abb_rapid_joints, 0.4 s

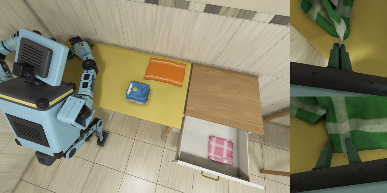R joints 123 -11 -86 42 -83 73 -31, 623 145 836, 5 36 -93, 99 -13 0, 31. L joints 144 57 -104 106 102 -91 -1, 506 309 894, -1 0 -100, -74 -67 0, 2. Torso joints 296. Base. Camera -57 -712 1787, 41 12 -90, 28 -96 -1
T_ROB_R: MoveAbsJ [122.6,-11.3,-86.3,41.6,-83.2,72.7,-31.0], vmax, fine, tool0;
T_ROB_R: g_MoveTo 30.5;
T_ROB_L: MoveAbsJ [144.2,56.9,-103.7,105.6,101.5,-90.5,-0.7], vmax, fine, tool0;
T_ROB_L: g_MoveTo 2.4;
Set_torso [295.8];
Set_base [0.0,0.0,0.0];

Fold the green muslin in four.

T_ROB_R: MoveAbsJ [122.4,-10.6,-86.6,43.5,-83.5,72.3,-29.8], vmax, fine, tool0;
T_ROB_R: g_MoveTo 16.1;
T_ROB_L: MoveAbsJ [144.2,56.9,-103.7,105.5,101.5,-90.5,-0.8], vmax, fine, tool0;
T_ROB_L: g_MoveTo 0.0;
Set_base [-0.1,-0.2,0.0];
